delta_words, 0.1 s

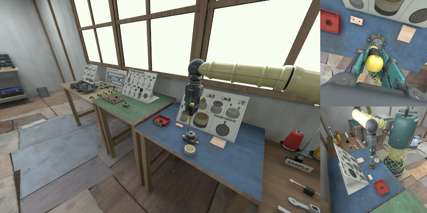R 181 332 613, 0 100 0, 76 0 -65, 31. Base. Camera 552, 0 46 89, 100 0 0

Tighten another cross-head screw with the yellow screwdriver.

R left 2 down 4 cw 21 close 9 B500500500
